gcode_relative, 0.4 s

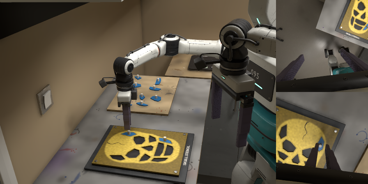R 570 -204 66, 1 1 -100, -31 -95 -1, 23. L 374 234 289, 0 0 -100, 0 -100 0, 128. Base. Camera 754 873 779, -19 -87 -46, -97 24 -6

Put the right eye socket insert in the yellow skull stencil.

T1 G91 G1 X-22.6 Y-71.8 Z4.8 A-0.1 B0.2 C6.4 S33.6
